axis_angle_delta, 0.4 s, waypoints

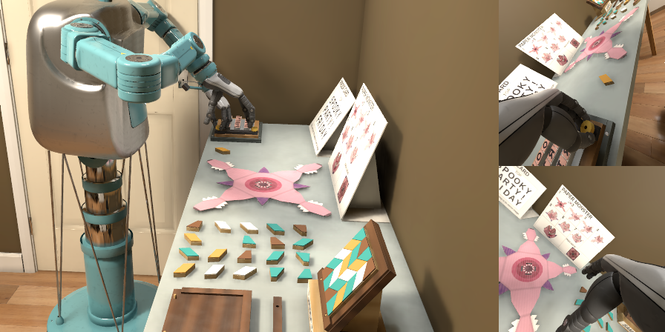R 419 -181 257, 0 0 -100, 100 0 0, 96, tips 15 -12 123, 21 106 124, 4 106 125. L 339 393 53, 0 1 -100, -82 57 0, 18, tips 15 -29 124, 24 -62 125, 7 -62 125. Base. Camera 534 -1653 733, -3 92 -38, 100 5 3

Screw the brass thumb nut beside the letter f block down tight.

right position: 0.0 0.0 0.0; thumb: 0.0 0.0 0.0; index: 0.0 0.0 0.0
left position: 0.0 -0.1 0.1; rotation: -0.01 0.01 -1.00 24.4; gripper: 0.4; thumb: 0.1 -1.3 -0.3; index: -0.1 0.5 -0.2; middle: 0.0 0.5 -0.2
base: 0.0 0.0 0.0
